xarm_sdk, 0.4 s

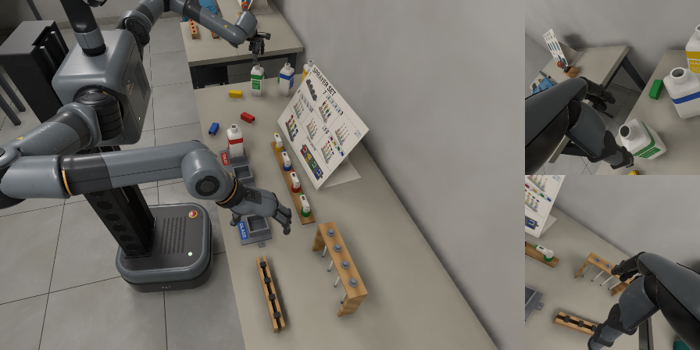R 471 -467 1075, 0 0 -100, 100 0 0, 96, tips 17 -13 122, 29 106 123, 6 107 125, -18 107 121. L 533 476 958, -1 0 -100, -32 -95 1, 81, tips 17 2 124, 28 -96 125, 6 -96 125, -13 -40 66. Base. Camera 444 -873 1720, 5 64 -76, 100 -8 0
right.set_servo_cartesian([470.5, -467.5, 1075.3, -179.7, 0.1, 90.0])
right.set_gripper_position(850)
right.move_thumb(16.8, -12.7, 121.9)
right.move_index(29.1, 106.0, 123.5)
right.move_middle(5.6, 107.0, 124.6)
right.move_ring(-18.0, 106.8, 121.1)
left.set_servo_cartesian([532.9, 476.1, 958.5, 179.7, 0.8, -18.7])
left.set_gripper_position(721)
left.move_thumb(16.9, 2.1, 123.6)
left.move_index(28.1, -95.8, 125.0)
left.move_middle(5.6, -95.8, 124.7)
left.move_ring(-13.1, -40.2, 66.2)
base.move(0.0, 0.0, 0.0)

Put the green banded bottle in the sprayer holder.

right.set_servo_cartesian([471.4, -468.0, 1084.1, -179.6, 0.1, 90.0])
right.move_index(29.1, 105.9, 123.5)
left.set_servo_cartesian([533.0, 476.1, 953.9, 179.7, 0.7, -18.7])
left.set_gripper_position(726)
left.move_thumb(16.9, 2.4, 123.6)
left.move_index(27.8, -96.0, 125.0)
left.move_middle(5.6, -96.0, 124.7)
left.move_ring(-13.2, -40.2, 66.3)
